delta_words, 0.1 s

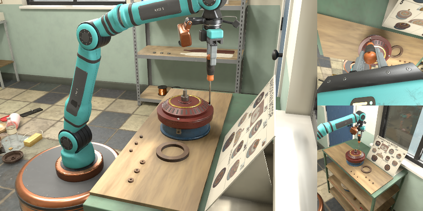R 184 338 1131, 1 100 -1, 13 -1 -99, 31. Base. Camera 620, -1 41 91, 100 4 0

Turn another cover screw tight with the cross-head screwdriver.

R right 1 up 4 near 1 cw 11 close 31 B500500500
